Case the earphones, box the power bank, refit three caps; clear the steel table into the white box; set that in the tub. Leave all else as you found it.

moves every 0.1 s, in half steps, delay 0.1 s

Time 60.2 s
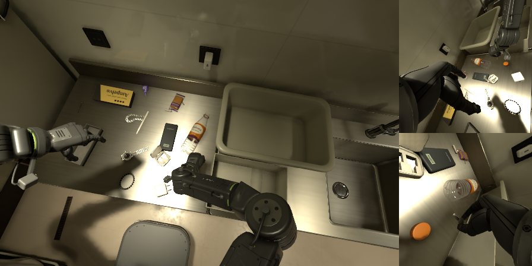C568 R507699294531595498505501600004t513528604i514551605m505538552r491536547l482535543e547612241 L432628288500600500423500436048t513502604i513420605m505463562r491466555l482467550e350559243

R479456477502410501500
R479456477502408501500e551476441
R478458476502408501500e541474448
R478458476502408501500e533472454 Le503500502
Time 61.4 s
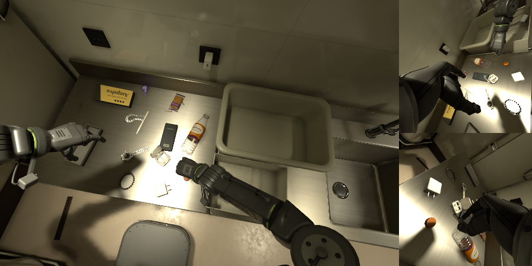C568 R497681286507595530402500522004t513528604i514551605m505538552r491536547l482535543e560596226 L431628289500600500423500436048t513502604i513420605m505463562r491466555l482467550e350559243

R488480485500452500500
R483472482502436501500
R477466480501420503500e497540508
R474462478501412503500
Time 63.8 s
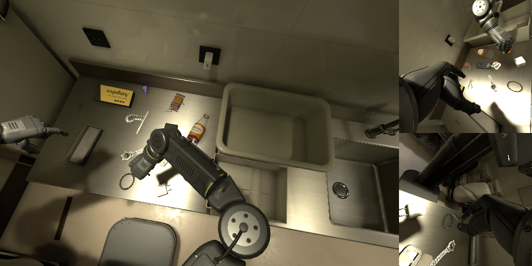C568 R460668282476595519437499423003t514529604i514551605m505538552r491536547l482535543e529605238 L404628293501600500424501435048t513502604i513420605m505463562r491466555l482467550e325559247

B520498500
B532498500
B538500501
B538501502
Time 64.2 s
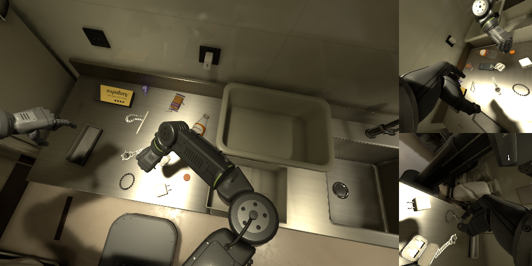C568 R465668291475595519437499423003t514529604i514551605m505538552r491536547l482535543e531605246 L410628301500600500424500436048t513502604i513420605m505463562r491466555l482467550e327559255

B531501501
Rt500507498i501491497 B518500500
hold
hold
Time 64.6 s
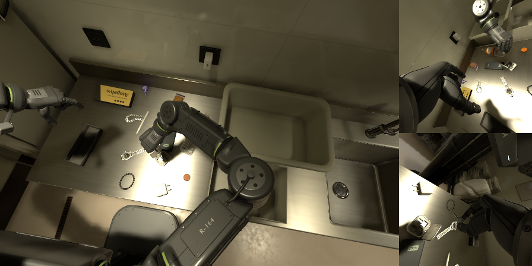C568 R465669304476595518437499422003t514528604i514551605m505538552r491536547l482535543e533605259 L410629315500600499424500435048t513502604i513420605m505463562r491466555l482467550e328559267

hold
hold
hold
hold
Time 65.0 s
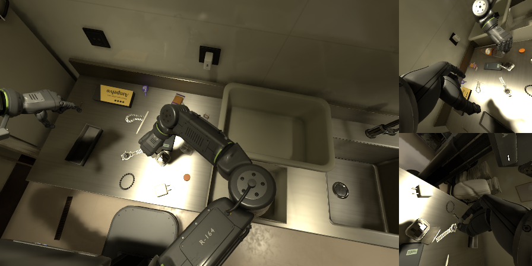C568 R465668302475595519437499422003t514528604i513550605m505538552r491536547l482535543e533605259 L410628312500600500424500435048t513502604i513420605m505463562r491466555l482467550e328559267

hold
R500496493
hold
hold
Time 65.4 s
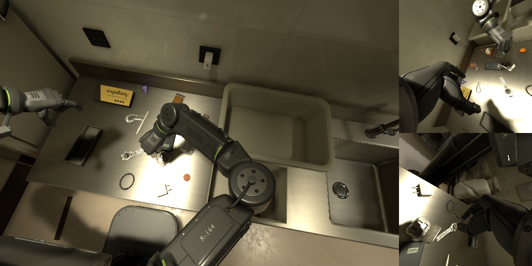C568 R466668302475595519437499422003t514528604i513550605m505538552r491536547l482535543e533605259 L410628313500600500424500435048t513502604i513420605m505463562r491466555l482467550e328559267

hold
Rt499507498
R499504497 L499504497
R501516496e499518502 L499516494e502518501
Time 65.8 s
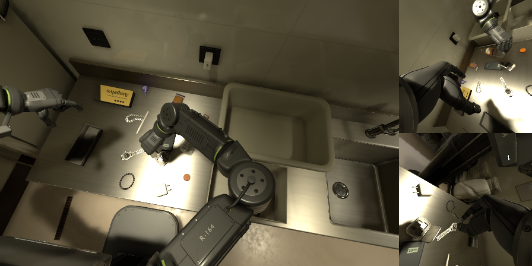C568 R466669303475595519437499422003t513528604i513550605m505538552r491536547l482535543e533605259 L410628313500600500424500435048t513502604i513420605m505463562r491466555l482467550e328559267

R501532496e499534502 L501532496e502534501
R499548497e499550502 L499548497e501552503
R500560500e498560503 L500560500e503558507
R500566500e498564503 L500566500e503558507
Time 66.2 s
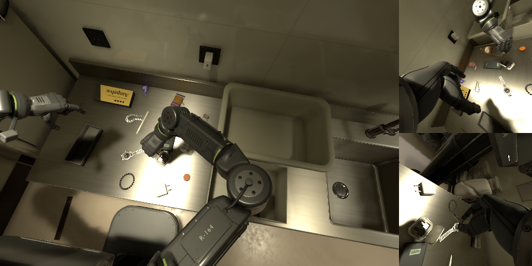C568 R466674302475595519437499422003t513528604i513550605m505538552r491536547l482535543e533609259 L410634313500600500424500435048t513502604i513420605m505463562r491466555l482467550e329563267

R498562499e498562503 L499564497e504558505
R499558497e499560502 L501558496e502558504
R499554497e499558502 L501556496e501556503
R499554497e499556502 L499554497e501556503
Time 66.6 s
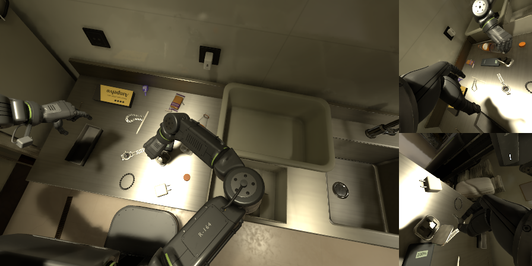C568 R466686302475595519437499422003t513528604i513550605m505538552r491536547l482535543e533622259 L410645313500600500424500435048t513502604i513420605m505463562r491466555l482467550e329575268

R499554497e499556502 L499554497e502556501
R499554497e499556502 L498554499e502558501
R499554497e499558502 L499554497e502558501
R499556497e499558502 L499556497e501558503
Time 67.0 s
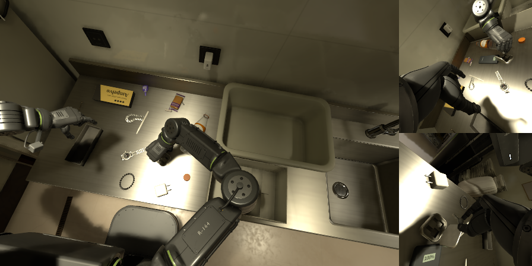C568 R466695302475595519437499422003t513528604i513550605m505538552r491536547l482535543e533630259 L410654313500600500424500435048t513502604i513420605m505463562r491466555l482467550e329584267

R499554497e499556502 L499554497e501556503
R501552498e499556502 L499554497e501556503
R500546500e499552502 L499546497e500554500
R500534500e500542500 L499534497e499548497
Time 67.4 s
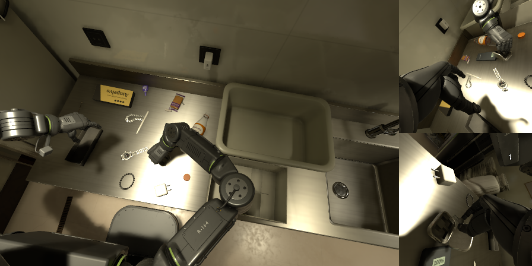C568 R466703302475595519437499422003t513528604i513550605m505538552r491536547l482535543e533639259 L410663313500600500424500435048t513502604i513420605m505463562r491466555l482467550e329593267

hold
R499508497
hold
hold
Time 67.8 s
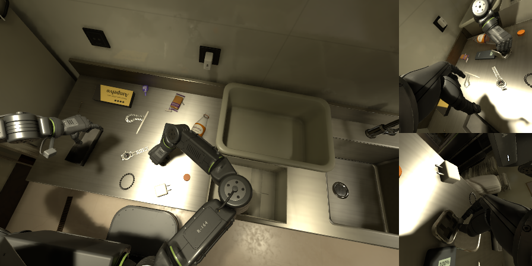C568 R466705302475595519437499422003t513528604i513550605m505538552r491536547l482535543e533642259 L410665313500600500424500435048t513502604i513420605m505463562r491466555l482467550e328596267

hold
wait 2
R499506502499504497500
R499512504498506496500
R499516504498506496500
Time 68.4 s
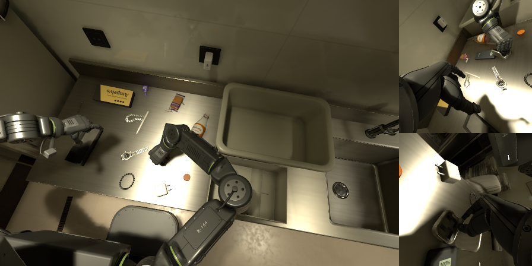C568 R466706303476595519436499423003t513528604i513550605m505538552r491536547l482535543e533642259 L410665313500600500424500435048t513502604i513420605m505463562r491466555l482467550e328596267

R499516502
hold
hold
R501504498
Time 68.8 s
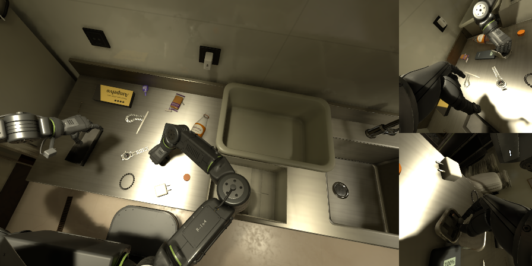C568 R465708303478596518435499424003t513528604i513550605m505538552r491536547l482535543e532643260 L410665313500600500424500435048t513502604i513420605m505463562r491466555l482467550e328596267

hold
hold
R501500498
hold
L501500498
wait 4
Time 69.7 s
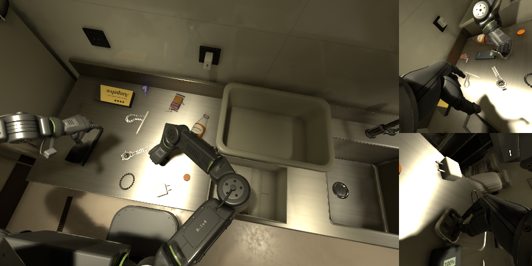C568 R465708303478596518434499424003t513528604i513550605m505538552r491536547l482535543e532643260 L410666313500600500424500435048t513502604i513420605m505463562r491466555l482467550e328596267

hold
Rt501505499i501494498
Rt500501500i500498500
R500504500t500499500i500501500
Rt500499500i500502500
Rt500498500i500502500
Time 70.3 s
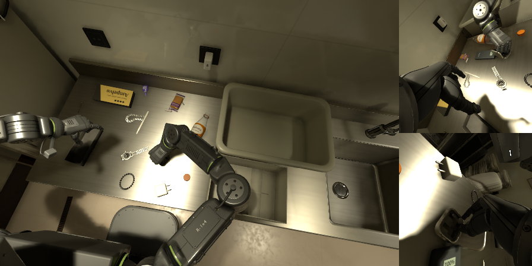C568 R465708303478596518435499424005t513527604i513552605m505538552r491536547l482535543e532644260 L410666313500600500424500435048t513502604i513420605m505463562r491466555l482467550e328596267

Rt500498500i500503500
Ri500502500
hold
hold
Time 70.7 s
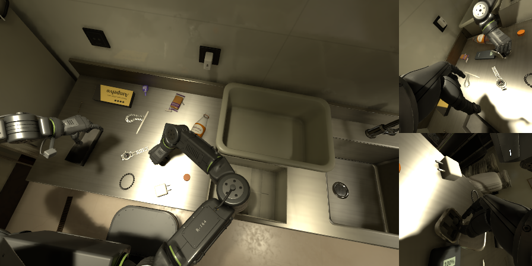C568 R465708303478596519435499424009t513525604i513554605m505538552r491536547l481535543e532644260 L410666313500600500424500435048t513502604i513420605m505463562r491466555l482467550e328596267

R502502497
R502500497
R501490498
R501480498
R501464498500502500500
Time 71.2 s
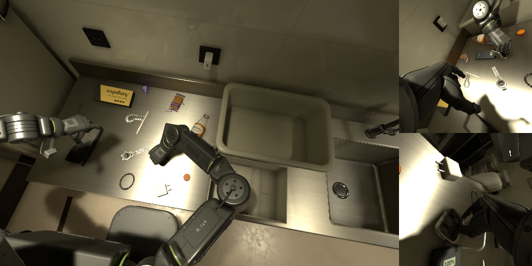C568 R465708303478596518435499424009t512525604i513554605m505538552r491536547l482535543e532643260 L410666313500600500424500435048t513502604i513420605m505463562r491466555l482467550e329596267

R500450500500506500500t500499500i499501500m500499504r500500502l500500502
R502434511503516499500m500500505r500498505l500498504
R506426530504530501500m500499507r500497505l500499503e509464487
R517428569509546501500t500499500m500500503r500498505l501498504e503464492
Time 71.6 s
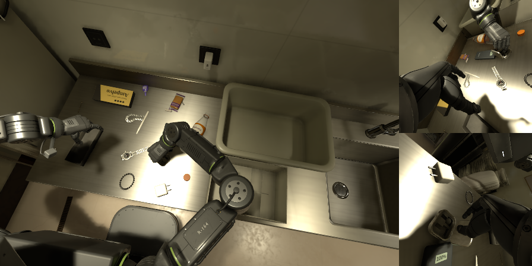C568 R466700305479596520431500428010t512524604i513555605m505537556r491535550l481534546e533641259 L410666313500600500424500435048t513502604i513420605m505463562r491466555l482467550e328596267

R522442604511558502500m500500502r500501503l501499503e492472504
R528464631512566503500m500500502r500500503e481484518
R531482645512568503500
R535498650515570503500l500500501
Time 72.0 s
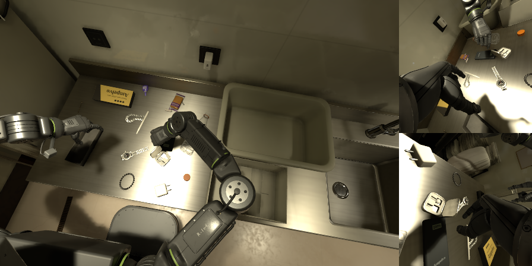C568 R469691321486594530412502453010t512523604i513556605m505537560r491534554l482533549e533636259 L410666313500600500424500435048t513502604i513420605m505463562r491466555l482467550e328597267

R534510652515572503500m500500502
R534522652515572503500e449514548
R532530651515572503500
R531536648515570503500
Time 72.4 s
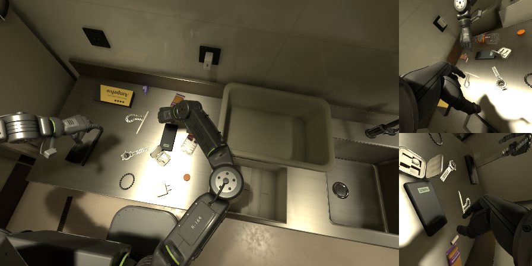C568 R476693350500592540400502495010t512523604i513556605m505536562r491534555l482533550e524638267 L410665313500600500424500435048t513502604i513420605m505463562r491466555l482467550e328597267

R531542638514568500500
R526542613512556501500
R519536584510544499500
R511526548508528498500
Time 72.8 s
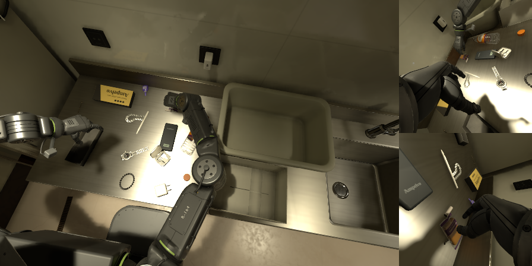C568 R480699368511590543403500525010t512523604i513556605m505536562r491534555l482533550e515643274 L410666313500600500424500435048t513502604i513420605m505463562r491466555l482467550e328596267

R504514522
hold
hold
hold
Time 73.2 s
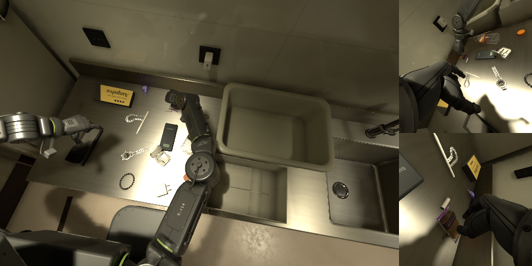C568 R481702373516588544406500534010t512523604i513556605m505536562r491534555l482533550e510645277 L410666313500600500424500435048t513502604i513420605m505463562r491466555l482467550e328596267

hold
Rt500498501i500503501m500500502
Rt500491502i500511502m499501512
Rt500479502i503523502m499512530
Rt500472499i504526498m498538539
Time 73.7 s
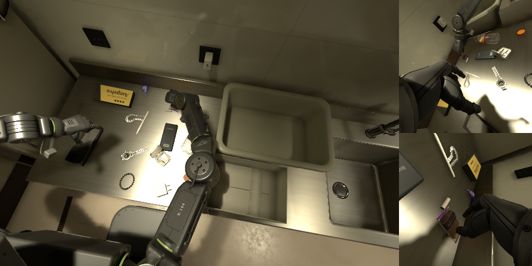C568 R481702373516588544406500534025t512514606i513567608m504537575r491534555l482533550e510645277 L410666313500600500424500435048t513502604i513420605m505463562r491466555l482467550e328596267

Rt500475497i506522497m500548530
Ri505512497m501539513
Rm502523502
hold
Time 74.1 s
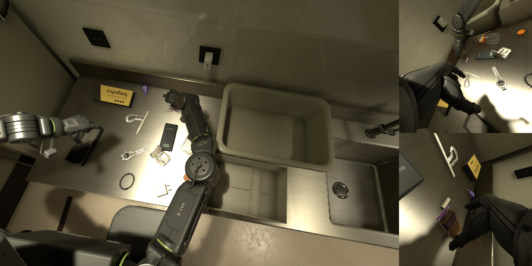C568 R481702373516588544406500534080t512491604i519587605m505583605r491534555l482533550e510645277 L410666313500600500424500435048t513502604i513420605m505463562r491466555l482467550e328596267

Ri501499500m501500500
R497514498t500505501i500493501m500491500
R490536501501502503500t500511501i500488501m500489500
R491556506501504503500t500514501i500488500m500489500e470538513
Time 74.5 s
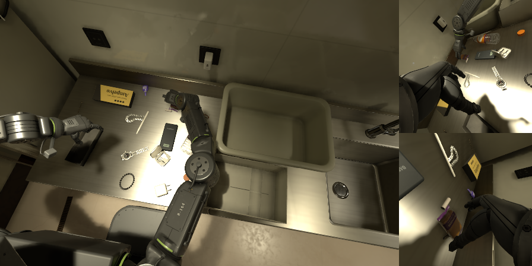C568 R481703373516588544406500534078t512492604i520584605m506583605r491534555l482533550e510646277 L410666313500600500424500435048t513502604i513420605m505463562r491466555l482467550e328596267

R497562515t500505501i500499500m499500500
R502550516t501510501i500497501m500496500r500500499l501500499
R502530508t500503500i500498500m500497500r500500501l501500500
R502514501501500498500t500504500m500496500r501500500
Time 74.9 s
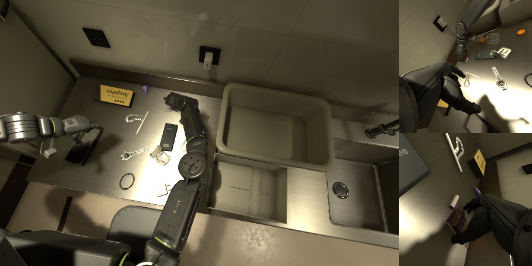C568 R480712375516588544406499535057t513506605i520576606m505576605r491534555l482533549e504653279 L410666313500600500424500435048t513502604i513420605m505463562r491466555l482467550e328596267

Rt500508500i500495500m500495500r500500498l500501499
Rt500499500i500499500m500499500r500500501l500500501
R499500497t500502499i500498500m500497499r499500500l500500501
Rt500495499i501500500m500502500r500500501
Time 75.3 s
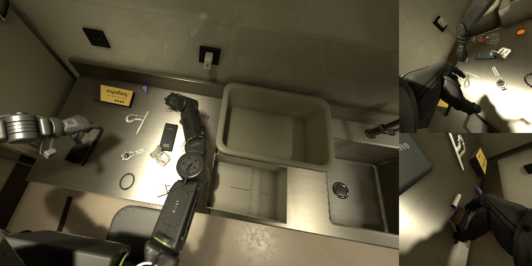C568 R480713375516588544406499535053t513508605i519574606m505572605r492534555l482533550e503654279 L410666313500600500424500435048t513502604i513420605m505463562r491466555l482467550e328596267

Rt500498499i501498500m500497500
Rt500504500i501493500m500492500
Rt500511500i500489500m500488500
Rt500512500i500489500m500490500
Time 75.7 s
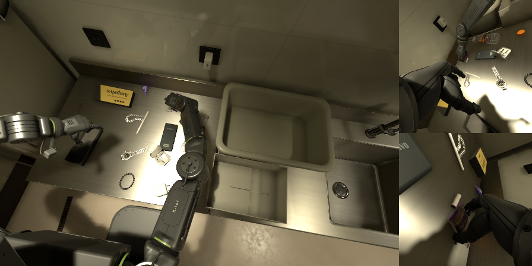C568 R480713376516588544406499535049t513508605i520572605m505567605r492534555l482533550e503654279 L410666313500600500424500435048t513502604i513420605m505463562r491466555l482467550e328596267

Rt500506500i500489500m500495500
Rt500503500i501495500m500497500
Rt500504500i501494500
Rt500500499i501498500
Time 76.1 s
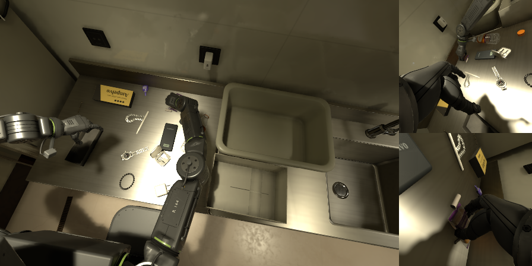C568 R480713376516588544406499535035t513515605i519564606m505561606r492534555l482533550e503654279 L410666313500600500424500435048t513502604i513420605m505463562r491466555l482467550e328596267

Rt500506499i500495499m500496499l500500499
Rt501510498i500493499m500493498r500500498l500500498
Rt501513498i500492499m500493498
Rt501511498i500493499m500494498r500500497l501500498
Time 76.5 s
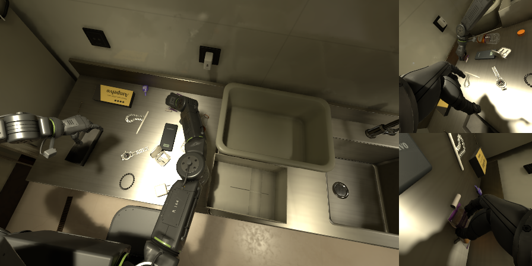C568 R480713376516588544406499535025t513521604i519560605m505557605r492534554l482533549e503654279 L410666313500600500424500435048t513502604i513420605m505463562r491466555l482467550e328596267

Rt500509498i500493499m500495499l501500498
Rt500506499i500495499r500500498
Rt500503500i500497500m500497500r500500498l500500498
Rt500501500r500500498l500500498
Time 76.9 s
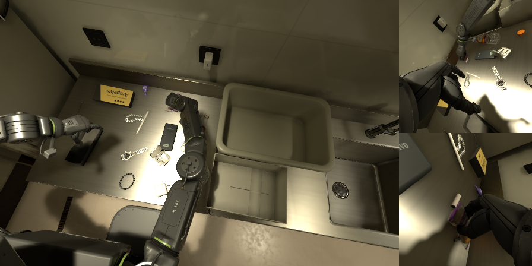C568 R480713376516588544406499535019t513524603i519557605m505555604r492534552l483533547e503654279 L410666313500600500424500435048t513502604i513420605m505463562r491466555l482467550e328596267

Rr500501498
Rt500501500r500501499l500501500
Rt500501500m500499500r500501501
R502494497t500501500l500500502 L496496499
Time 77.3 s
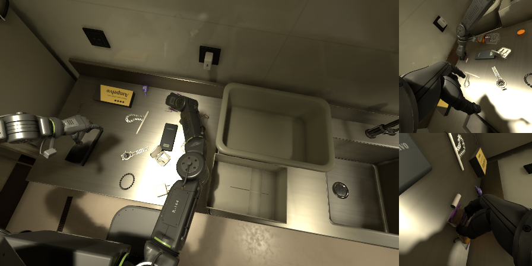C568 R480713376516588544406499535021t513522604i519557605m505554605r492534550l482534545e503654279 L410666313500600500424500435048t513502604i513420605m505463562r491466555l482467550e328596267

R501468496t500501500r500500502 L478484497500494500500e469522492
R491436492500502500500 L453470495500488500500e440546482
R463410473500504500500r500500502l500500501 L420450490500480500500e412572466
R431402452500506500500l500500501 L400440489500476500500e404588456
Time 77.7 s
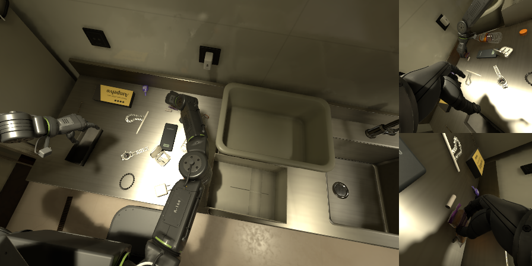C568 R479705375517588544407499536022t513521604i519556605m506555605r492534552l482533547e507647278 L404662313501600500427500431048t513502604i513420605m505463562r491466555l482467550e320602264

R401414429500506500500 L401442490500476500500e418586457
R382436414500506500500 L419454492499480502500e442570469
R373458406499508502500e466376490 L450470496
R369474404499508502500i500499500l500500501e438382492
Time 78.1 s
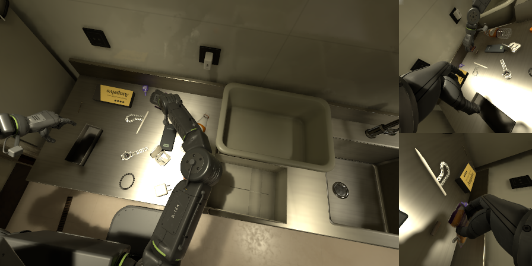C568 R464694365519588544408500539022t513521605i519556605m506555605r492534553l482533548e509631276 L391654312501600500435501424048t513502604i513420605m505463562r491466555l482467550e310613258

R374488407499508502500e410390495 L492494497
R381498409498506503500e416422497
R379508408496506502500r500499501e462486506
R373516406498506503500e504550519
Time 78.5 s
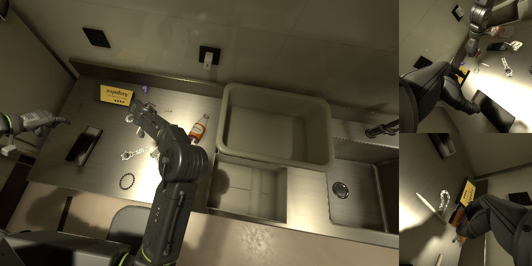C568 R441692349521588543410500543022t513521605i520556605m506555605r492534553l482533549e495612275 L389653312500600499436500423048t513502604i513420605m505463562r491466555l482467550e308615257

R370524407501508503500e510594533
R371532412502508504500e483598537
R378548419503508502500
R393566429503508502500 L499498497
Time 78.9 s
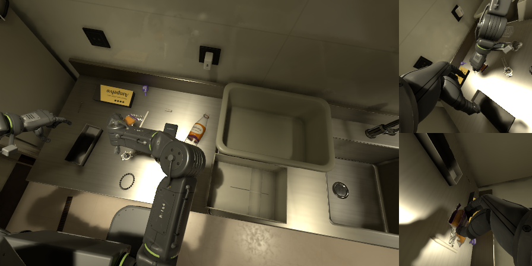C568 R420698335522588542412500547022t513521605i520556605m506555605r492534554l482533549e494626280 L389653312500600499436500423048t513502604i513420605m505463562r491466555l482467550e309615257

R421572445
R453566466501504503500
R479554481
R494542491
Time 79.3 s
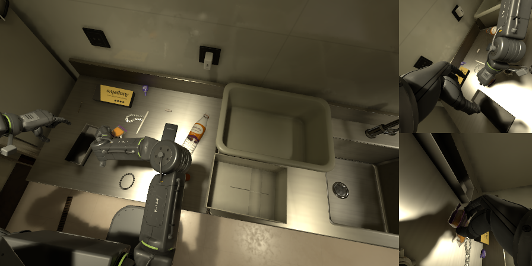C568 R410709328522588541413499549022t513521605i520556605m506555605r492534554l482533549e487637283 L389653312500600499436500423048t513502604i513420605m505463562r491466555l482467550e309615257

R499528494
R499516497
hold
hold
